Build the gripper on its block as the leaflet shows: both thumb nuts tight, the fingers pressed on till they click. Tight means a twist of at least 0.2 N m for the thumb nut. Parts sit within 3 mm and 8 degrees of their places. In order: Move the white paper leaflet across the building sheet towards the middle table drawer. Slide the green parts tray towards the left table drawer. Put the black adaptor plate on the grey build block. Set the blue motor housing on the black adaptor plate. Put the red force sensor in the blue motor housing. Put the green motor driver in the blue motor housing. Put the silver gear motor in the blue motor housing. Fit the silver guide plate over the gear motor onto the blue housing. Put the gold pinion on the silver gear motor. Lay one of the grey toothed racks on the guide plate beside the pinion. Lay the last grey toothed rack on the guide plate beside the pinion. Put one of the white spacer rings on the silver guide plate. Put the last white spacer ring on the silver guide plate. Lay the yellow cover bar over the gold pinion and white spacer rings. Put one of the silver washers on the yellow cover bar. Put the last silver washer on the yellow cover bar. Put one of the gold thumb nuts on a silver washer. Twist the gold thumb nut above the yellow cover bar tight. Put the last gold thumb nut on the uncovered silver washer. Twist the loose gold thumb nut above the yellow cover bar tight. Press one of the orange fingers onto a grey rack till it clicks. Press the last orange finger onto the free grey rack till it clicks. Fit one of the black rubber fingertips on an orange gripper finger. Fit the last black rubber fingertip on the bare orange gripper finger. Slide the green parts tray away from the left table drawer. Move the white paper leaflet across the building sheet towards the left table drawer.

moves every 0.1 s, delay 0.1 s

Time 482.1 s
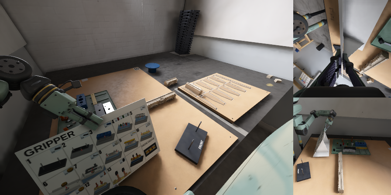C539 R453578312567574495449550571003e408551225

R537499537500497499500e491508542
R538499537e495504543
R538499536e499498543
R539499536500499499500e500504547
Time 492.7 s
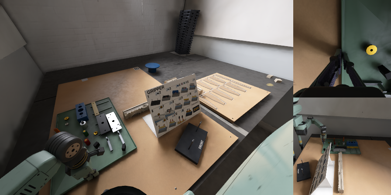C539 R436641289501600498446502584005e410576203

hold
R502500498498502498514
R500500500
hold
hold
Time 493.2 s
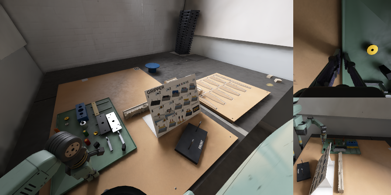C539 R436641289502600497447504585013e409576204

hold
hold
hold
hold
R500491501
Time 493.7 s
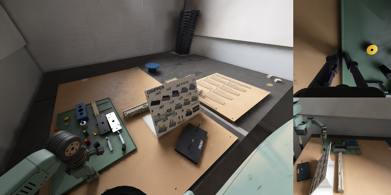C539 R436641289502600496447505585019e409576204

R499481502500499500500
R498474510500494500500
R497471520500487501492
R495479534500478501500
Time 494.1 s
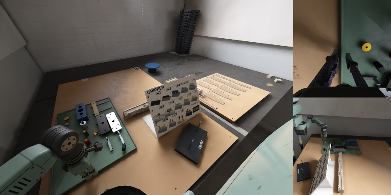C539 R436634291502600497444504583020e409572206

R493487545501471500500
R492492551501468500500
R492494550501468501500
R492496550500467501500
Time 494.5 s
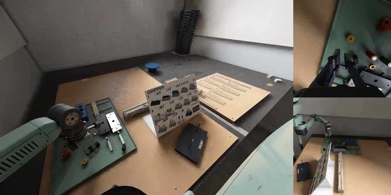C539 R433627309503600498416504554012e404564224

R492499550501467501500
R491501551501467501500
R491503550501467501500
R491505550501468502500
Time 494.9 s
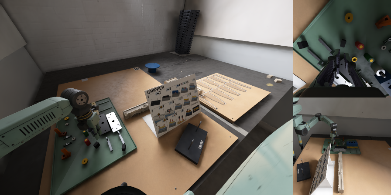C539 R429626331503600499400503507012e402559245

R492506546501470502500
R493507540501474501500
R494507532500479501500
R496505522500485501500
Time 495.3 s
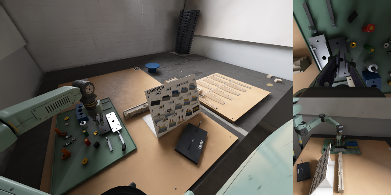C539 R426628351502600499407501463012e404558264

R498504512501491501500
R498502505501496501500
R499501501
hold
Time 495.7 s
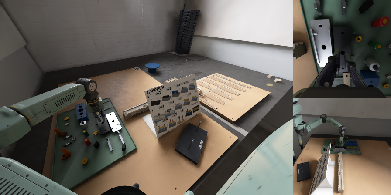C539 R424630358501600500414500448012e406558270

hold
R500500500
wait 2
R499508501
R498516501
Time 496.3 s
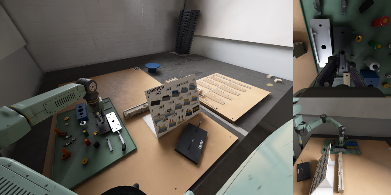C539 R424630358500600500414500449012e406558270

R498516501
R499511500
R500508500
R500506500
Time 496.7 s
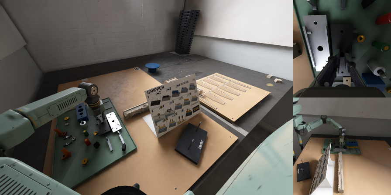C539 R424636358500600500414500449012e405561271

hold
R500503500
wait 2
R497503498
R494502496
R491502494
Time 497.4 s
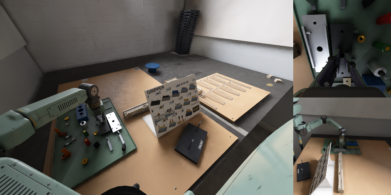C539 R423637358500600500414500449012e405562271

R491500495500500500540
R494492497500500500540
R498483499500500500540
R501482500500500500540
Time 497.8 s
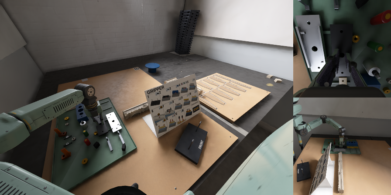C539 R420635356500600500414500449021e404561268

R501487500500500500540
R500494500500500500537
hold
hold
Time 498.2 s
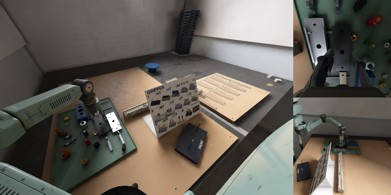C539 R421630356500600500414500449055e405558267

hold
hold
hold
R503503496499499499492
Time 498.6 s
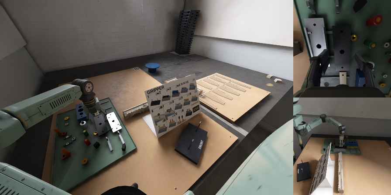C539 R421630356500600500414500449074e405558267

R505506492
R504508493500499500500
R503507495500499500500
R502504497
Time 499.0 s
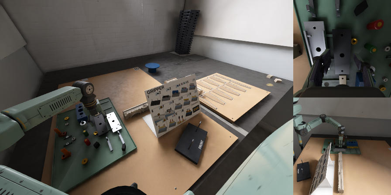C539 R422632354501600500415501447067e404559266

hold
hold
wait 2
R500506500500500501500e498506501
R500511500e498507502
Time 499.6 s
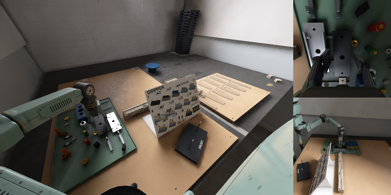C539 R423633353501600499415501447067e404559266

R500512500e499504501
R500510500e499505501
R500507500
R500505500
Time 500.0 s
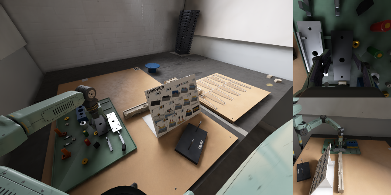C539 R422638353500600499415500447067e403562266

hold
hold
R500500500500500500479
hold
